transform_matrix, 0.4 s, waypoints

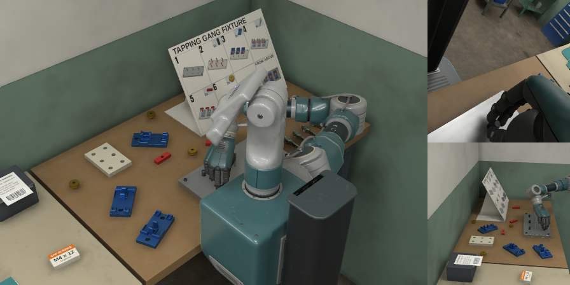R 365 -201 40, -5 5 -100, -50 87 7, 4, tips 15 37 124, 24 55 125, 6 58 125, -10 41 61, -22 40 55. Base. Camera -507 643 1159, 57 -53 -62, -68 -73 0
matrix: -0.867 -0.496 -0.048 0.365 -0.498 0.866 0.054 -0.201 0.014 0.071 -0.997 0.040; gripper: 0.004; thumb: 0.015 0.037 0.124; index: 0.024 0.055 0.125; middle: 0.006 0.058 0.125; ring: -0.010 0.041 0.061; little: -0.022 0.040 0.055
base: 0.000 0.000 0.000

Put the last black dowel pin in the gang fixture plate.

matrix: -0.871 -0.488 -0.048 0.365 -0.490 0.870 0.056 -0.202 0.015 0.072 -0.997 0.039; gripper: 0.005; thumb: 0.015 0.036 0.124; index: 0.025 0.055 0.126; middle: 0.006 0.059 0.125; ring: -0.010 0.041 0.060; little: -0.022 0.040 0.054
